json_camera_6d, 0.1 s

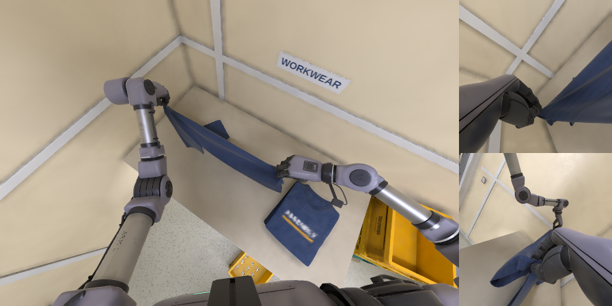R 195 83 571, -32 24 92, -89 -40 -21, 0, tips 12 46 121, 21 56 126, 5 58 126, -11 49 122, -29 50 109. L -299 -217 685, -22 22 95, -55 78 -30, 0, tips 15 -52 119, 21 -57 124, 5 -56 124, -11 -54 121, -30 -54 109. Base. Camera 934, 0 -36 -93
{"right": {"position": [0.195, 0.083, 0.571], "rotation": [-0.318, 0.883, -0.346, -0.892, -0.403, -0.207], "gripper": 0.000, "thumb": [0.012, 0.046, 0.121], "index": [0.021, 0.056, 0.126], "middle": [0.005, 0.058, 0.126], "ring": [-0.011, 0.049, 0.122], "little": [-0.029, 0.050, 0.109]}, "left": {"position": [-0.299, -0.217, 0.685], "rotation": [0.806, 0.590, 0.048, -0.551, 0.778, -0.301], "gripper": 0.000, "thumb": [0.015, -0.052, 0.119], "index": [0.021, -0.057, 0.124], "middle": [0.005, -0.056, 0.124], "ring": [-0.011, -0.054, 0.121], "little": [-0.030, -0.054, 0.109]}, "base": [0.000, 0.000, 0.000]}

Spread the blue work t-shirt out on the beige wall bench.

{"right": {"position": [0.195, 0.075, 0.551], "rotation": [-0.318, 0.883, -0.346, -0.892, -0.403, -0.207], "gripper": 0.000, "thumb": [0.021, 0.080, 0.099], "index": [0.019, 0.030, 0.113], "middle": [0.005, 0.042, 0.119], "ring": [-0.011, 0.048, 0.121], "little": [-0.029, 0.049, 0.109]}, "left": {"position": [-0.299, -0.225, 0.665], "rotation": [0.806, 0.590, 0.049, -0.551, 0.778, -0.301], "gripper": 0.000, "thumb": [0.021, -0.079, 0.101], "index": [0.019, -0.037, 0.115], "middle": [0.005, -0.046, 0.119], "ring": [-0.012, -0.054, 0.121], "little": [-0.030, -0.055, 0.110]}, "base": [0.000, 0.000, 0.000]}
